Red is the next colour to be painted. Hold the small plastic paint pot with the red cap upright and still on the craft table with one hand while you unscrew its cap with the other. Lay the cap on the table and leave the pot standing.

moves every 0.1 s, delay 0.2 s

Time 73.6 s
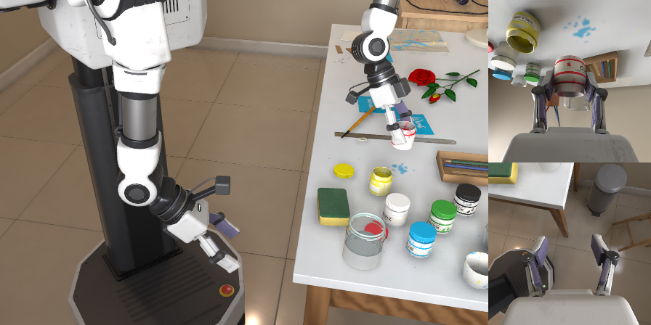C535 R498662412567574502503500400072e463544417 L599657501543584468559501581049e587544557

L507538511501497500500
L501531504
L498521502
L498512502
L499505502
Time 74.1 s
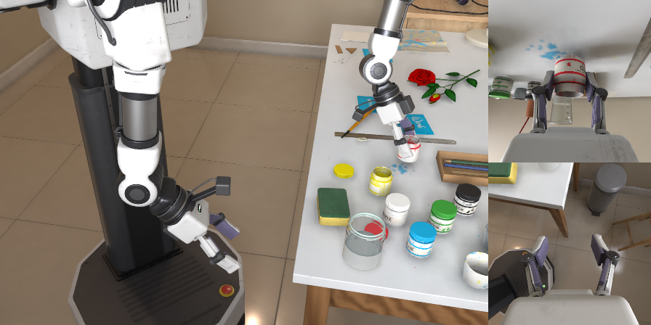C535 R498663411567574502503500400072e463544417 L607675510546584472552500585049e589553547

hold
hold
R500500500
hold
L499502501500500500523
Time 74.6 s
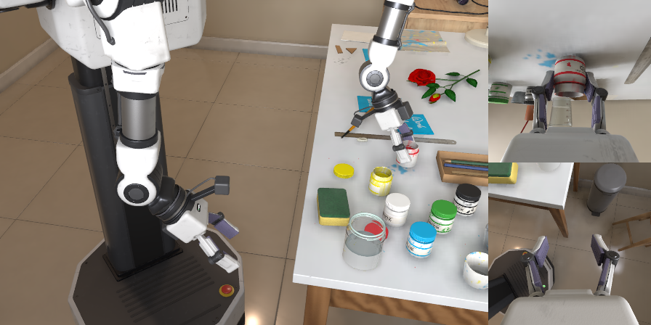C535 R497662412567574502503500400071e463544417 L607678510547584472552500585049e589555542

L499501501
hold
L499500501
hold
L498499501
L497493502
L494485503
